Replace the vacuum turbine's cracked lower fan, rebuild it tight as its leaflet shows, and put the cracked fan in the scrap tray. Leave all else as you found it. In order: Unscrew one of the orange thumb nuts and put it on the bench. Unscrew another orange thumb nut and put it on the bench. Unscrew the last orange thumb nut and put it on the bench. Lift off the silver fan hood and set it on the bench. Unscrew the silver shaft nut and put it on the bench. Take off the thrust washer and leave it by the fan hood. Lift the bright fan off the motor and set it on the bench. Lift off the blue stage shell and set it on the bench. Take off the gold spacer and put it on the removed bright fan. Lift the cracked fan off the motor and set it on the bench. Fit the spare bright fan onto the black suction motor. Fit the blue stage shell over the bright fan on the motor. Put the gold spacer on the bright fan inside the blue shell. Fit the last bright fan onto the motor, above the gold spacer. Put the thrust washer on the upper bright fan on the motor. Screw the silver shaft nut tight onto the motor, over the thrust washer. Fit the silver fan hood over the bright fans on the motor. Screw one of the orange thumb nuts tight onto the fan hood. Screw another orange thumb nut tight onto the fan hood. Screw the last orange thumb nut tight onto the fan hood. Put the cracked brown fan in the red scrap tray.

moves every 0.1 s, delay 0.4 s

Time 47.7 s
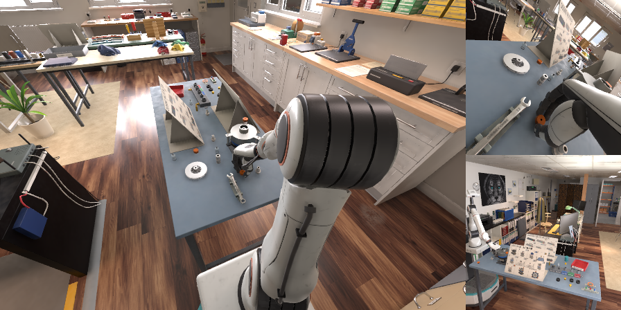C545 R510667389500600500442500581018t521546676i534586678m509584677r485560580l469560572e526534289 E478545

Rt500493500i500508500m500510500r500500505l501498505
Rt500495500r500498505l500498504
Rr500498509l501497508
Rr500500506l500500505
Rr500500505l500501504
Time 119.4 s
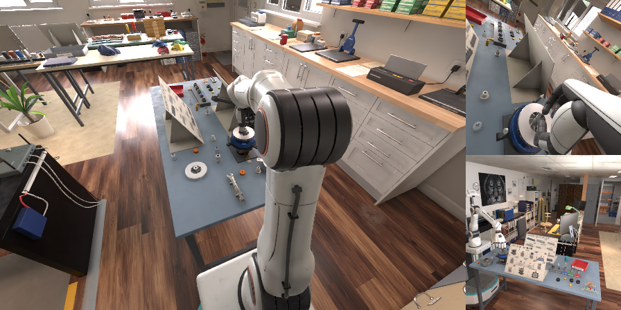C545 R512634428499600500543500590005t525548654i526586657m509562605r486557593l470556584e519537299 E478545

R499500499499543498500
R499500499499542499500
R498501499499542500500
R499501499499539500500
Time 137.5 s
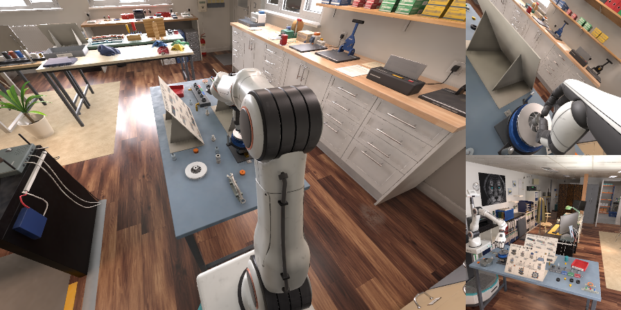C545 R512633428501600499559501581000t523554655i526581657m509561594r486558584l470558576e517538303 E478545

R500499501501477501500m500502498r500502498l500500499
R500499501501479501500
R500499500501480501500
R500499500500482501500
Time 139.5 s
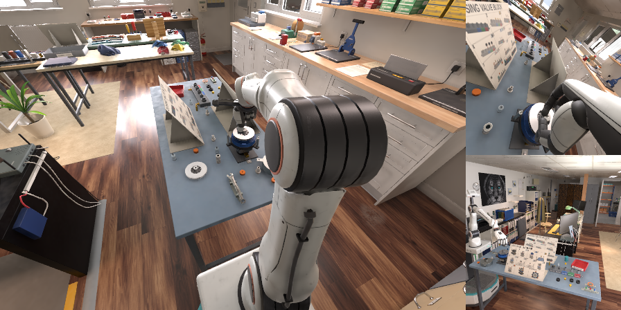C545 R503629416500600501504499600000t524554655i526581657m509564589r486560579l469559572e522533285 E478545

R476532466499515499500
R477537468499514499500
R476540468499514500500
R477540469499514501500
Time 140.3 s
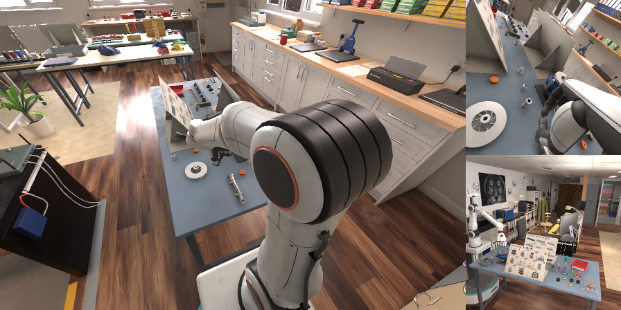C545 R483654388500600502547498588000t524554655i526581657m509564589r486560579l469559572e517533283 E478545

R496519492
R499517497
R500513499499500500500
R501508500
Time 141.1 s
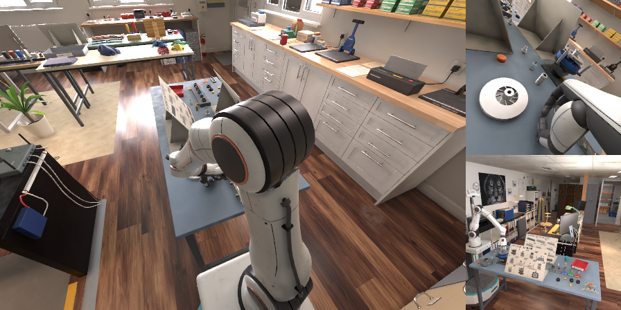C545 R476673378501600500560499580000t525554655i526581657m509564589r486560579l469559572e507536292 E478545

Rt500499500i500501500r500499500
Rr500499500
Rt500498500i500503500
R500500500t500497500i500503500
Rt500495500i499504500m500499503r500499502l500499502
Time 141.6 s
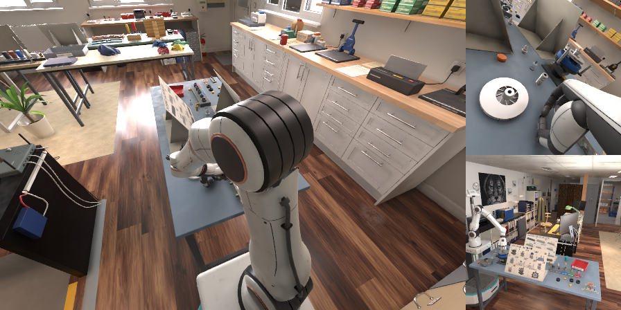C545 R476673378501600500560499580000t525553655i526581657m509564589r486561580l469559572e507536292 E478545

Rm500498509r500499505l501498505
Rm500497510r500499505l500499504
Rm500498510r500499509l501498507
Rm500500503r500499507l500500505
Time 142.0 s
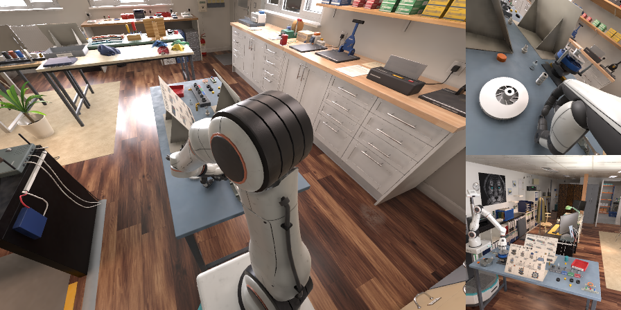C545 R476673378501600500560499580002t525551655i526584657m509564589r486559580l469559573e507537292 E478545

Rm500500503r500499506
Rm500500503r500500503l501500502
Rm500500503r500500503l501500502
Rm500500503
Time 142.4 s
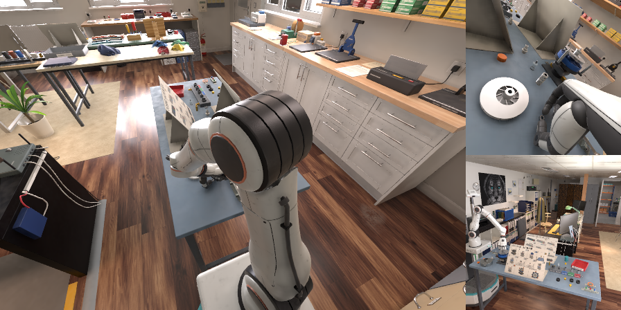C545 R476673378501600500560499580005t525547655i525586657m509561600r486558588l469556579e507536292 E478545

Rt500498500i500501500m499501503l500499502
R501492499t500493500i499507500
R501482500t499490500i498509500
R503475503i499508500
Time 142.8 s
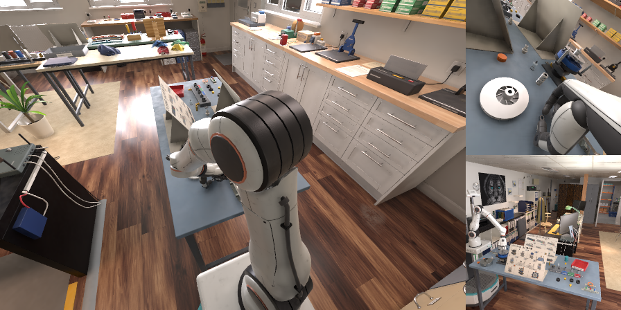C545 R476673378501600500560499580005t525547655i525586657m509561603r486557593l470557583e507536292 E478545

R506473506l501500500
R511472513
R516471520
R521468527
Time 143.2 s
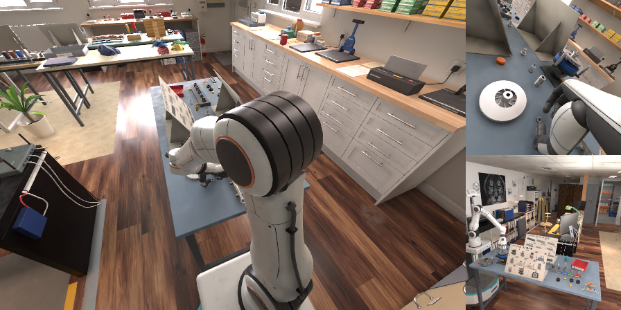C545 R476666378501600500560499580018t524539655i524595657m508562606r486557594l469556584e510535289 E478545

R525463532
R527460534
R528461535
R529464537
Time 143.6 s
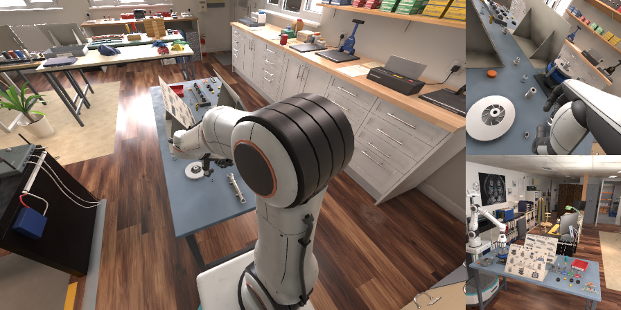C545 R482654387500600500560500580021t524537655i524596657m508562606r486557594l470556584e515534285 E478545

R531467539
R530472538501501499500
R529477537
R527485534
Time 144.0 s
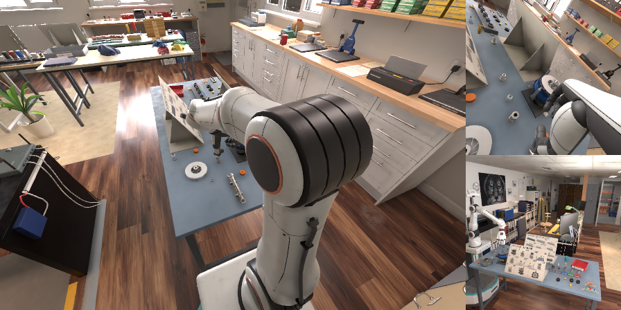C545 R494637403500600499560501580021t524537655i524596657m508562606r486557594l470556584e517534286 E478545

R525493531
R519501525
R513508517
R506514508
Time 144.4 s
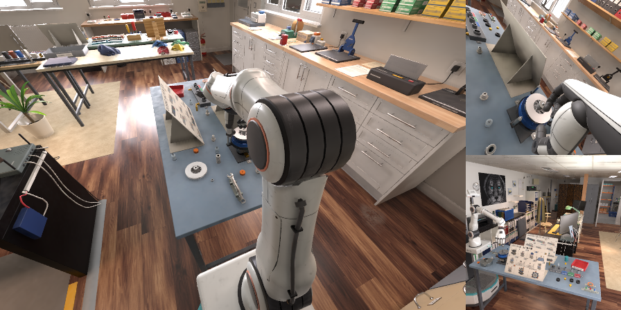C545 R506627419500600499560501580021t524537655i524596657m508562606r486557594l470556584e518536294 E478545

R502518502
R500517499
R500512499
R500506499
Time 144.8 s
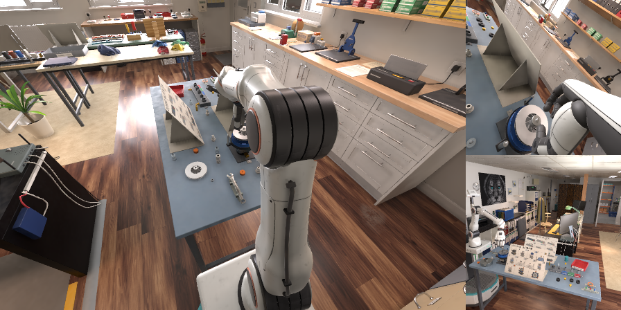C545 R512630427500600499561501580021t524537655i524596657m508562606r486557594l470556584e517538301 E478545

hold
hold
hold
R500498499t501508500i500495500
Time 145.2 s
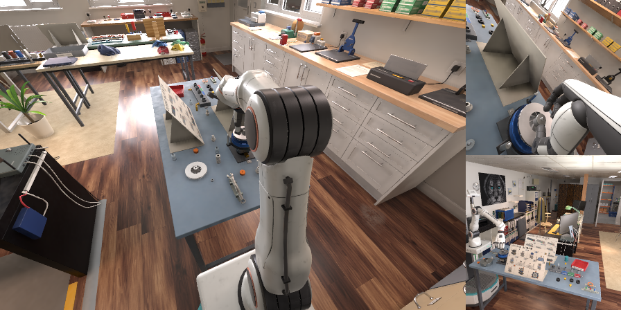C545 R512636428501600500561500580021t524537655i524596657m508562606r486557594l470556584e517538303 E478545

Ri501489500
Ri501488500
Rt500505500i501494499
Rt500496500i500499499
Rt500500498i500496497m500500498r500500498l500500499
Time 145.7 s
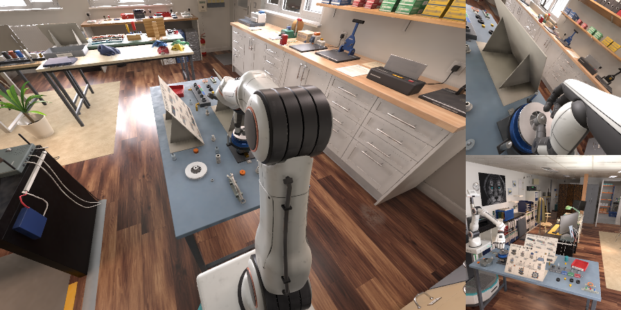C545 R512635428501600500561500579016t524541655i524594657m508562606r486557594l470556584e517538303 E478545

R501498499t501502498i501494498m501499495r500500496l500500496
R501490499t500505498i501493498r500500496l501500496
R500481499t500506499i501493498m500500495r500500496l501501496
R502477499500498500500t500507498i501492497m500500495r500500496l501501497
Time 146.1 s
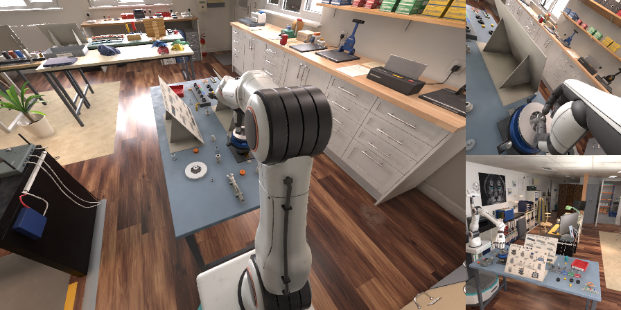C545 R512635428501600500561500579009t524544655i525587657m508562606r486557594l470556584e517538303 E478545

R504479500500495500500t501508497r500500496l500501497
R508487502500491500500t501510496i501491496m500500496r500501496l500501497
R512494504500486500500i502490496m500500496r500501496l500501497
R517499505500480501500
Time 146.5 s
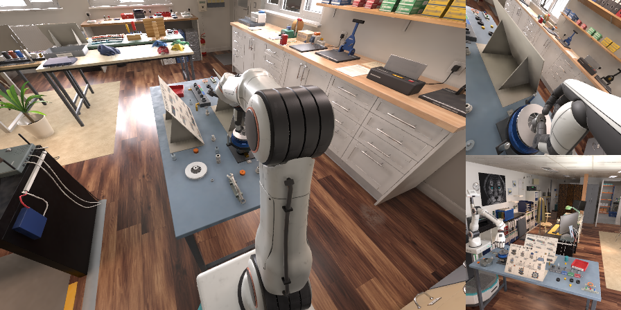C545 R512630428500600500560500580008t524543655i525585657m509561599r486557589l470556580e518538301 E478545

R520501506500476501500t501511496m500501496r499501496l500501497
R520503506500477500500
R518505506501479500500t499499503i498507503m500500509r500499508l501498507
R518506506501480501500r500499509l501498508
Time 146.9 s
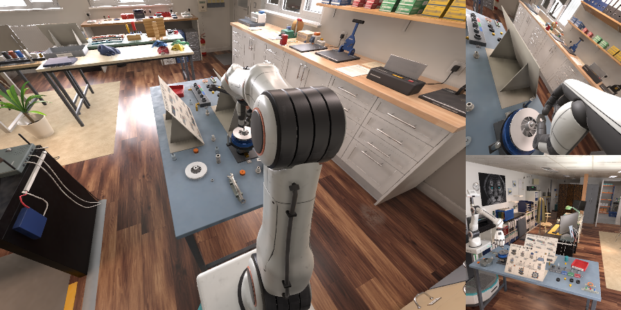C545 R516626429501600500545500589008t524543655i525584657m509561594r486558584l470558576e521537298 E478545

R516507505501483501500
R509504502501491501500i500502500m500500503r500500503l500500502
Rm500500503r500500503l500500503
Rm500500503r500500503
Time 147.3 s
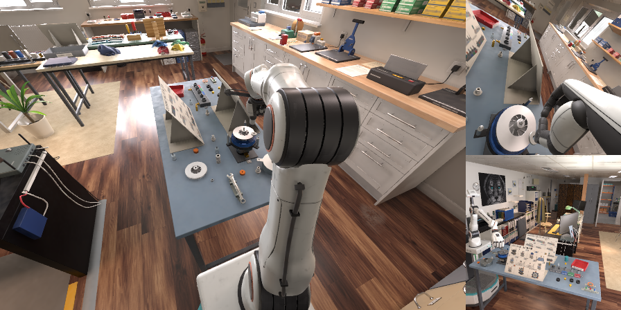C545 R524628432501600499512501599000t525552653i526579655m509561596r486557586l470557578e525537300 E478545

Rm499501503l500500502
R500499499500500500500m499501502r500500501l500499501
hold
hold
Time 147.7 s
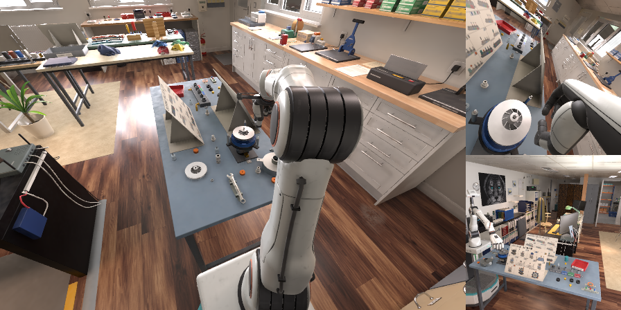C545 R527629434500600500500500600002t524549655i526584656m509561603r486557592l470556583e526537301 E478545

hold
hold
R500497499
R500496499
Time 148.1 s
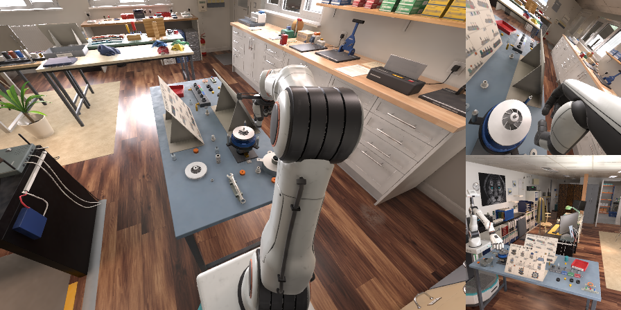C545 R527629434500600500500500600002t524549655i526584656m509561605r486557594l469555585e526538301 E478545

hold
hold
hold
Rt501499501i499501502m500500501
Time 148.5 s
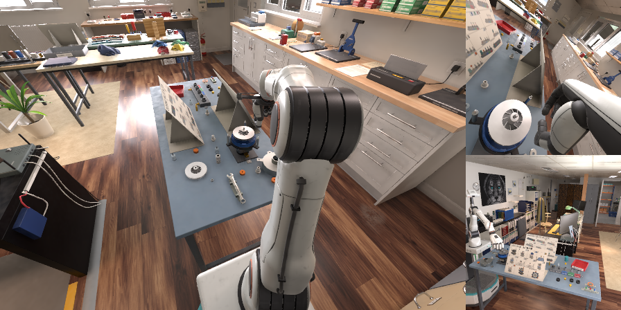C545 R527629434500600500500500600002t524549655i526584656m509561605r486557594l469555585e526537301 E478545

Rt501490510i498515514m500500514
Rt500470521i499537522m498520549
Rt500451520i505553517m498552566
Rt497451510i507542507m499574554
Rt499468501i507522500m502561524
Rt498484497i505506499m502533504
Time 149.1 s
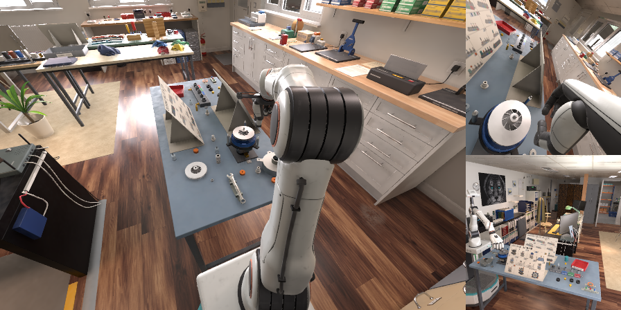C545 R527629434500600500500500600012t525543661i524594667m509561614r486557594l469555585e526537301 E478545

Rt499492498i503505499m502519500
Ri502506498
Rt499507501i501501499m500492500
Rt500512502i501492500m500489500
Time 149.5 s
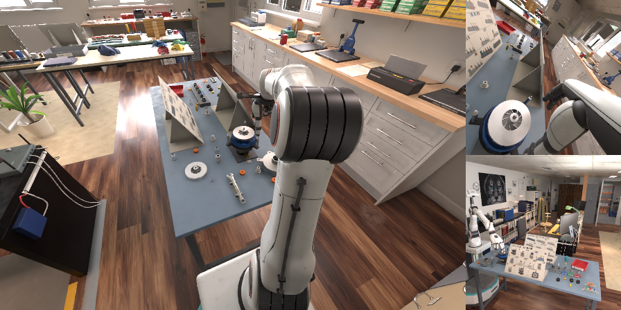C545 R527629434500600500500500600129t523490677i531644678m508635678r486557594l469555585e526537301 E478545

Rt500513501i500491500m500489500
Rt500511500i500495498m500491500
Rt500509500i500494499m500488500
Rt500511500i500491500m500488500
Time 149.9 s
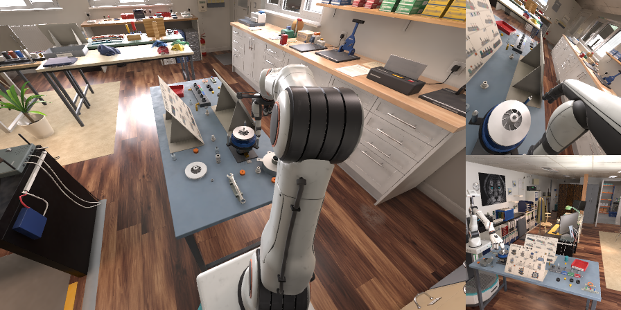C545 R527629434500600500500500600131t522489676i533641679m509641678r486557594l469555585e526537301 E478545

Rt500511500i500489500m500488500
Rt500510500i500489500m500488500
Rt500509500i500490500m500488500
Rt500509500i500489500m500488500
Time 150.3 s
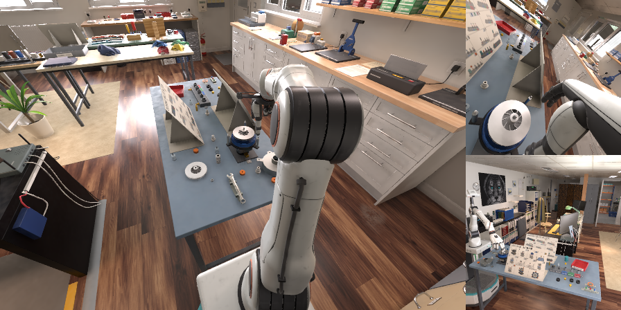C545 R527629434500600500500500600105t522503677i533632678m509627678r486557594l469555585e526537301 E478545

Rt500509500i500489500m500488500
Rt500509500i500488500m500488500
Rt500509500i500488500m500488500
Rt500510500i500487500m500494500
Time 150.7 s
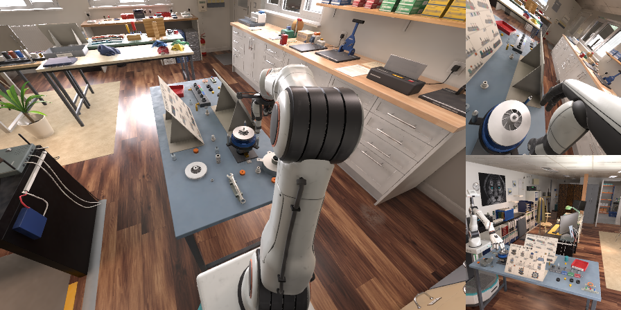C545 R527629434500600500500500600078t522516677i533618678m509612678r486557594l469555585e526537301 E478545

Rt500511500i500488500m500494500
Rt500511500i500494500
Rt500502499i500498499m500497499l501500500
Rt500506499i500496499m500496499r500500498l501500498
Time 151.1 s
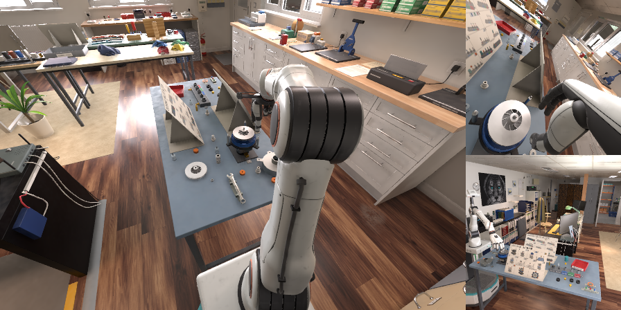C545 R527629434500600500500500600051t522527677i533603678m509597678r486557594l469555585e526537301 E478545

Rt499500500i500499500m501500500r500500501l501500500
Rt500506499i500497500m500498500r500500499l500500499
Rt500501500i500501500m500502500r500500501l500500501
hold
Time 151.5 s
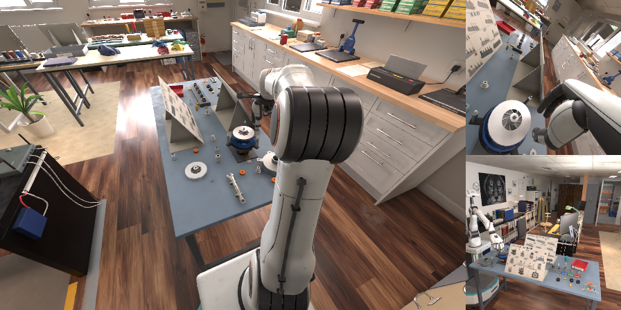C545 R527629434500600500500500600035t522537677i533594678m509593678r486557594l470555585e526537301 E478545

hold
R496495497501505500500
R490492496500511500500
R484488494500516500500
R482487493500520500500
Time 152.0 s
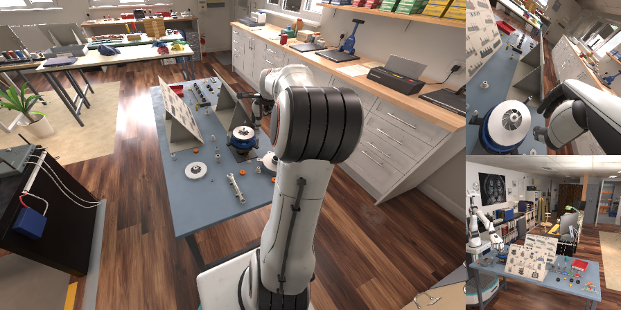C545 R527629434500600500500500600031t522540676i533593678m509593677r486557594l470555584e526537301 E478545

R479487492500523500500
R477489492500525500500
R478493493500524499500
R482498494500520499500
